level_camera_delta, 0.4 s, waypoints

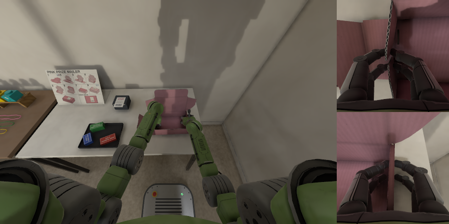R 145 740 521, -2 66 75, 99 -7 8, 5, tips 18 -13 146, 18 8 145, -18 10 144, -18 -23 145. L -109 748 464, -13 98 17, 99 14 -1, 0, tips 18 0 143, 18 -15 143, -18 -7 141, -18 7 141. Base. Head 0 52. Camera 775, 0 79 62, 100 0 0

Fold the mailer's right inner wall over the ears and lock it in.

R501533494503504498495t500506498i500493498m500500500r500500500 L499510497498500498500t499495497i500512495m500510495r500491496 E502500
